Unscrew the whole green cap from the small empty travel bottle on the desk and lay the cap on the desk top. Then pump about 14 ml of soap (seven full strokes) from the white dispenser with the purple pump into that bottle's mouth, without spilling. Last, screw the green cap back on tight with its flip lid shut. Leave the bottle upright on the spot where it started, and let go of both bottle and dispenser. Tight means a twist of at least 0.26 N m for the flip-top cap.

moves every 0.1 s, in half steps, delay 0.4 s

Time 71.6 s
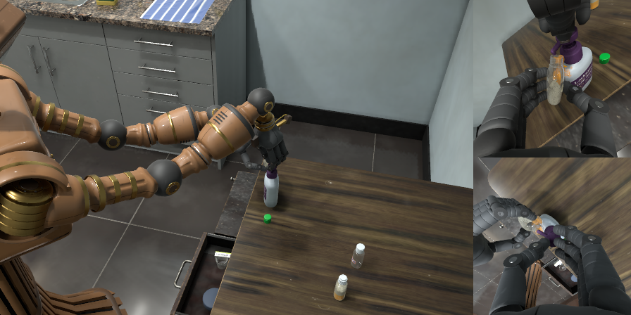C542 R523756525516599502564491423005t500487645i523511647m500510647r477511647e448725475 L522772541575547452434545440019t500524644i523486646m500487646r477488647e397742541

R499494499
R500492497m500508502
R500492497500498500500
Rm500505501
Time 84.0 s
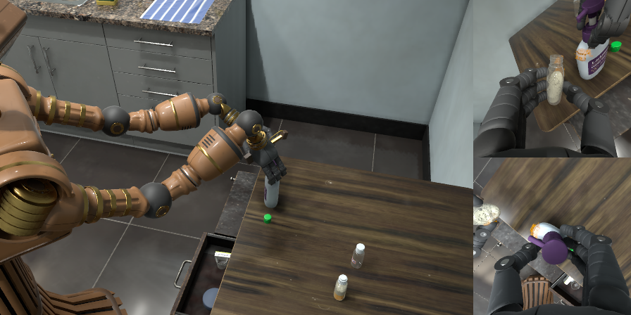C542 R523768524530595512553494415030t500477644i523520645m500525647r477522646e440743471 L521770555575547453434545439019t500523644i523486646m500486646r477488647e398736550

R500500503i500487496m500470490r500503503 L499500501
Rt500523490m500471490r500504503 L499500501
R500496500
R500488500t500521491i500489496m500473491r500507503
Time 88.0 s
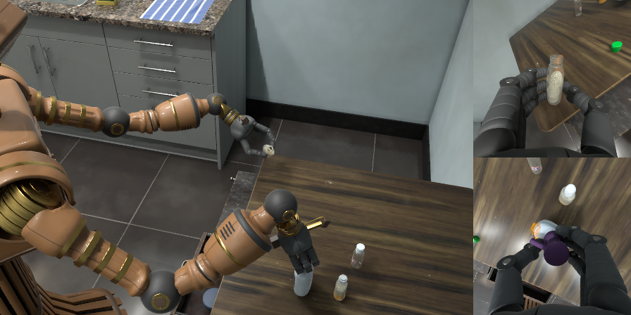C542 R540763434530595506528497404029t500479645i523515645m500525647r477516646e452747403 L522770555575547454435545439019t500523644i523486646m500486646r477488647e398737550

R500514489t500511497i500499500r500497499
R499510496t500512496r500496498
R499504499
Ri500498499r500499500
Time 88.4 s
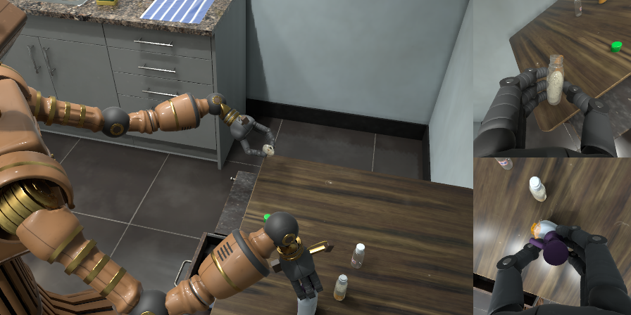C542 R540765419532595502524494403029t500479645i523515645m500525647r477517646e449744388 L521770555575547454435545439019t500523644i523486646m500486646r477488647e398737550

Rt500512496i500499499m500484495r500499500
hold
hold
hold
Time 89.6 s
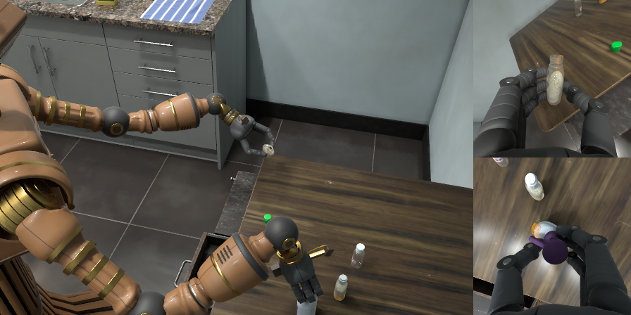C542 R541767419532595502524494403029t500478645i523515645m500525647r477514645e448745387 L521770556575547454435545439019t500523644i523486646m500486646r477488647e398737550

R501504501r500501500 L500500503
Rt500510497m500486496
R500502500i500499500m500488497r500502501
Rt500509497m500487496
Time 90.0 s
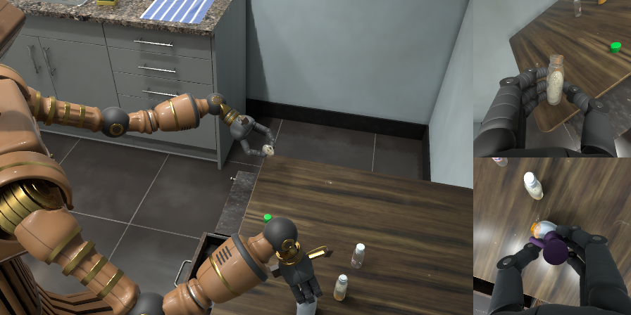C542 R540767418532595502524494403029t500478645i523515645m500525647r477513645e448745387 L521770555575547453435545439019t500523644i523486646m500486646r477488647e398737550

R500504500t500507498i500500499m500488497
R500502500t500503499i500500499m500495499r500501500 L497504494496502499500
R499502499t500499500i500501500m500501500 L496508487490502499500
Rt500498500i500502501m500502500r500502500 L491516480484500499500
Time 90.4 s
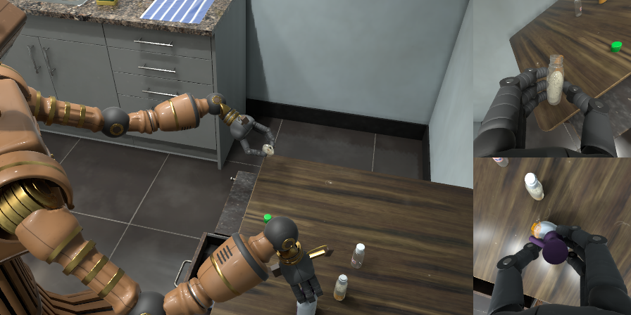C542 R540767418532595502524494403029t500478645i523515645m500525647r477514645e448745387 L521770555575547454435545439019t500523644i523486646m500486646r477488647e398737550

Rt500497500i500503501m500503500r500504501 L487520473480500497500
R499502499t500496500i500505501m500504500r500505501 L483522472476500496500
Rt500489500i500516501m500510500r500517502 L481522470472500497500
Rt500482500i500523501m500516499r500528502 L478524471472498497500
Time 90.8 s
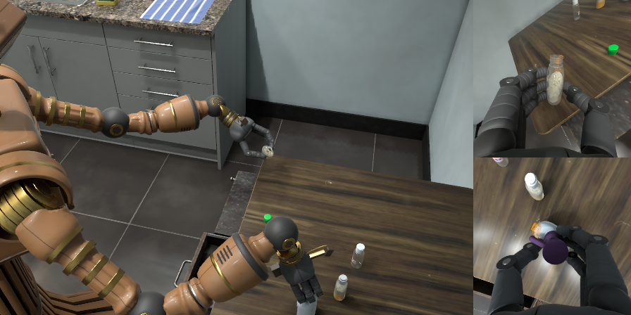C542 R540767419532595502524494403032t500477645i523516645m500527647r477514644e448745387 L521771554575544451435542437019t500523644i523486646m500486646r477488647e398737550

Ri500526499m500513499r500528500 L477524472470498496500
Ri500513500m500506499r500513500 L476522473470498496500
R499496499i500503500m500499500r500503500 L474518478470498496500
R500486500m500498500r500498501 L474516480470496496500
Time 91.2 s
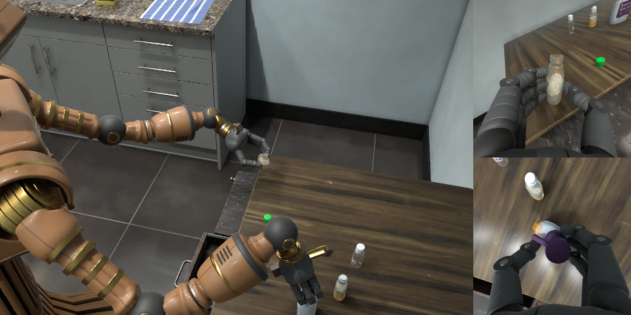C542 R540767418532595502524494403042t500472645i523522646m500532647r477519645e448745387 L517775548576533444435532431019t500523644i523486646m500486646r477488647e394743548

R501472499r500498500 L476518482470496496500
R503454500500498500500 L479518482473496496500
R501440504499494499500 L481512487477496497500
R500436514493480499500 L483508492483498497500
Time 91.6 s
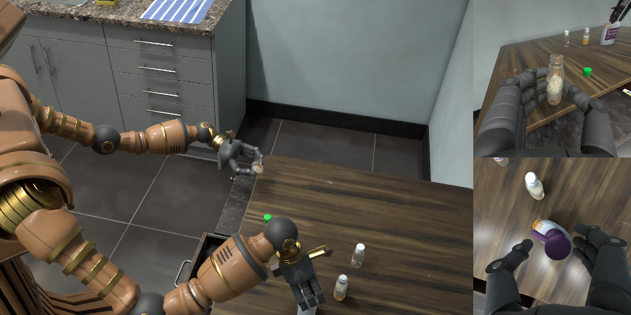C542 R540767419532595502524494403067t500458645i523542646m500542647r477542646e448745387 L511780542578516440438515423019t500523644i523486646m500486646r477488647e389751545

R500442525487466499500 L487506496489498497500
R500458540483448497500
R498476551479434496500t500503499i500497500m500497500r500497500 L499500501497500500500
R495494562476426499500t500511499i500488500m500488500r500488500 L499498501
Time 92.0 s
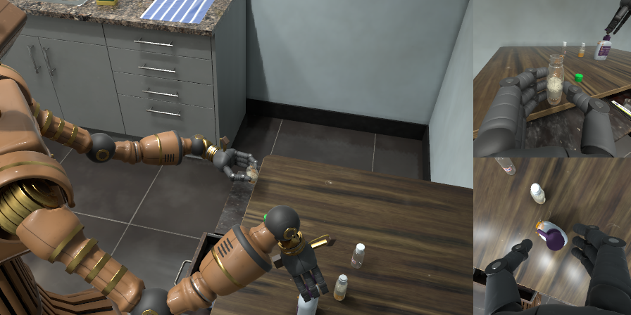C542 R541757419533594502528492404067t500457645i523541646m500541647r477541646e451741388 L507783538580503441441501420019t500523644i523486646m500486646r477488647e384757542

R491510569475422500500t500512500i500488500m500488500r500488500
R487526577476422502500t500511500i500489500m500489500r500489500
R485538581479420504500t500507499i500497500m500497500r500497500
R481548582480420509500t500502500i500498500m500498500r500498500
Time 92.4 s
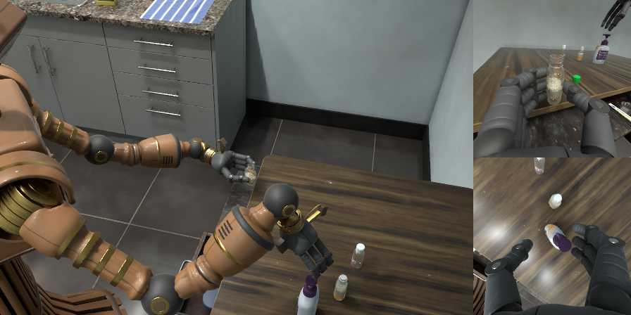C542 R541749429534594503565479427063t500459645i523540646m500540647r477539646e455741396 L506784538581500441441498419019t500523644i523486646m500486646r477488647e383758542

R477554584480420509500t500507498i500496499m500496499r500497499
R477556584483418509500t500517495i500491498m500490498r500491498
R475556582485418510500t500503500i500498500m500498500r500498500
R477550578485418510500t500496502i500502501m500502501r500502501
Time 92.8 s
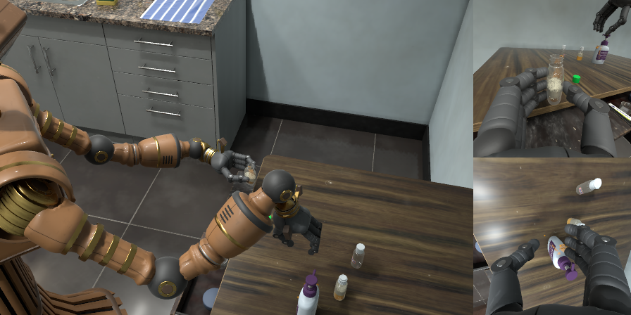C542 R538754444529595505593473475041t500470645i523529646m500529647r477528646e455745411 L506784538581500441441498419019t500523644i523486646m500486646r477488647e383758542

R478544577486418509500
R482540578487418510500 L500498500
R482538581489418509500 L500500503
R484534582492416506500
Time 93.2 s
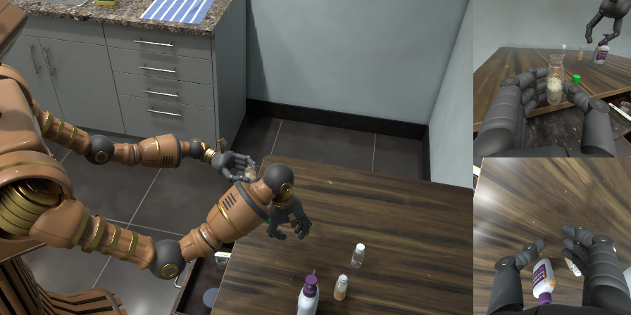C542 R532769464516598507588482545028t500478643i523524646m500524646r477524646e453749427 L506784538581500441441498419019t500523644i523486646m500486646r477488647e383758541

R482530578492418506500
R481526571493424504500
R481524565494432503500
R484518551496446501500
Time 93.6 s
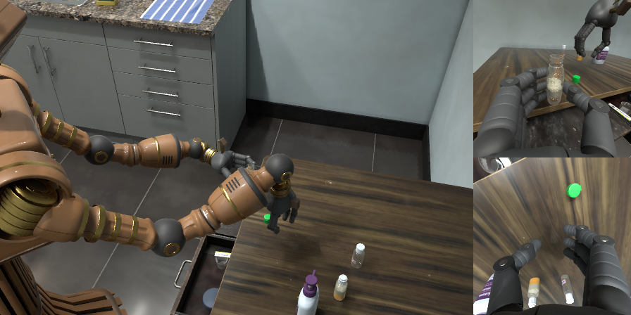C542 R528778482506600504544494590036t500473645i523526647m500526647r477526646e451748443 L506784538581500441441498419019t500523644i523486646m500486646r477488647e383758541

R489512534499464501500
R493504516500482500500
R497500503500494500500
hold
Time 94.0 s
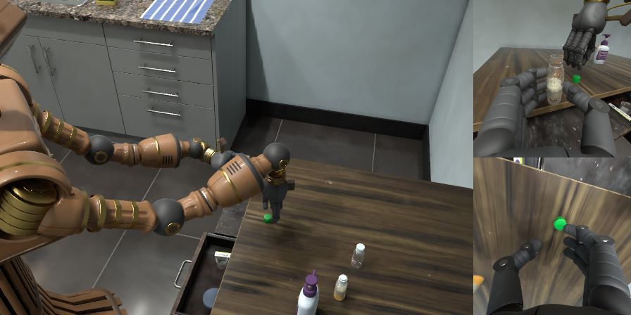C542 R524784498500600501490500599036t500473645i523526647m500526647r477526646e450743456 L506784538581500441441498419019t500523644i523486646m500486646r477488647e383759542

hold
hold
L500498500
L500498500
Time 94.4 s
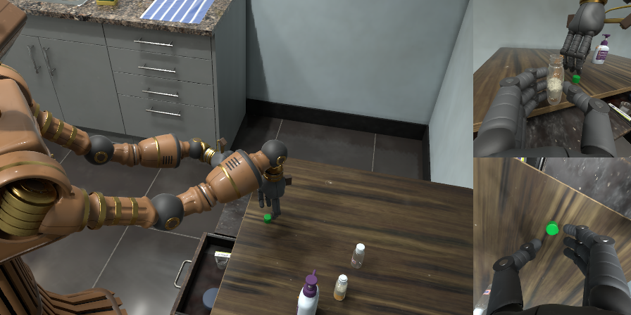C542 R523785501500600500477500597036t500473645i523526647m500526647r477526646e449741459 L506784538581500441441498419019t500523644i523486646m500486646r477488647e383759541

R501498496 L501498499
hold
hold
R499500499
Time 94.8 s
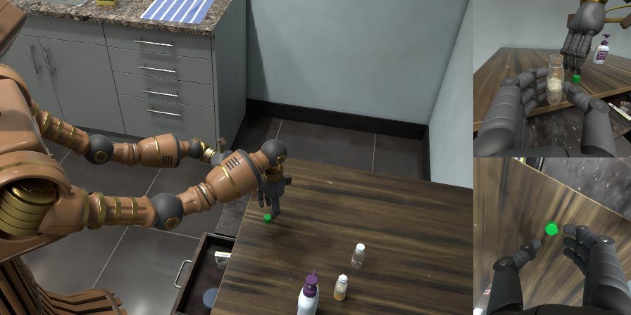C542 R523785501500600500477500597036t500473645i523526647m500526647r477526646e449741459 L506784538581500441441498419019t500523644i523486646m500486646r477488647e383758542

R499500499
hold
R499498501 L499500501
hold
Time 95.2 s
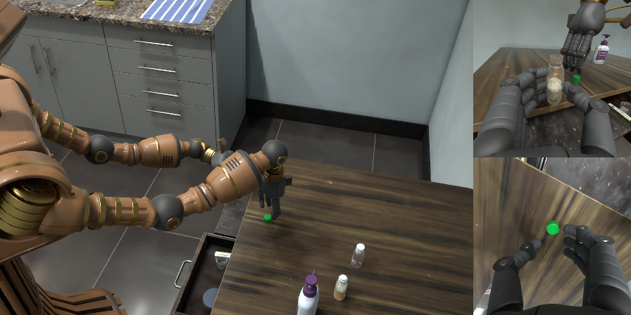C542 R523785500500600500478500597036t500473645i523526647m500526647r477526646e449741459 L506784538581500441441498419019t500523644i523486646m500486646r477488647e383758542

hold
hold
hold
hold
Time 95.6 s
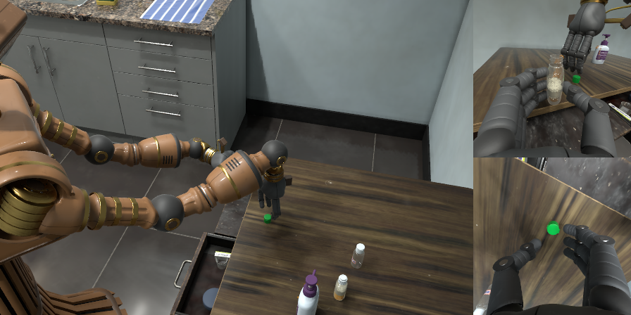C542 R523785500500600500478500597036t500473645i523526647m500526647r477526646e449742459 L506784538581500441441498419019t500523644i523486646m500486646r477488647e383758542

hold
hold
hold
hold
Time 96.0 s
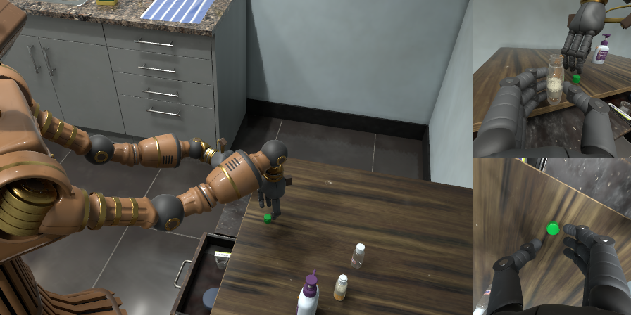C542 R523785500500600500478500597036t500473645i523526647m500526647r477526646e449742459 L506784538581500441441498419019t500523644i523486646m500486646r477488647e383758542

R499498499 L499498499
hold
hold
L500500503
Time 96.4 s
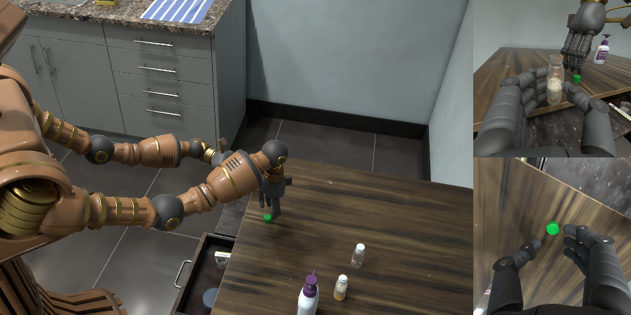C542 R523785500500600500478500597036t500473645i523526647m500526647r477526646e449742459 L506784538581500441441498419019t500523644i523486646m500486646r477488647e383758542

hold
hold
hold
hold
